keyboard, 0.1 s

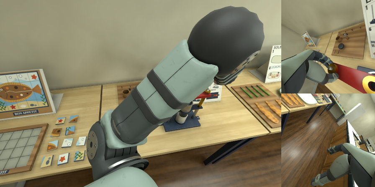R 446 370 -117, 0 100 0, 100 0 0, 81, tips 13 -8 103, 20 86 105, 5 88 106, -9 34 55. L 167 431 404, 0 100 0, 92 0 -38, 25, tips 13 -18 105, 20 -57 106, 5 -56 105, -9 -34 55. Base. Head 65 46. Camera 1552, 0 72 69, 100 0 0

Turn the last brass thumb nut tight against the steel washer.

L> w1 e7 x16 thumb 0 -7 -1 index 0 -2 -1 middle 0 -3 -1
